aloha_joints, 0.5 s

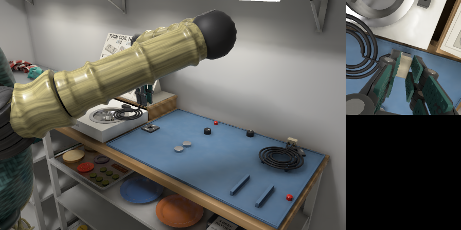R joints 113 34 69 110 -75 -77 -19, 677 -57 994, 0 0 -100, 100 0 0, 20. Torso joints 615. Base. Camera -146 -884 1444, 71 58 -41, 63 -77 0
[1.972, 0.600, 1.205, 1.925, -1.302, -1.346, -0.337, 0.18, 0.615, 0.000, 0.000, 0.000]

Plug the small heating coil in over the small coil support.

[1.945, 0.392, 1.251, 1.810, -1.266, -1.334, -0.247, 0.00, 0.615, 0.000, 0.000, 0.000]
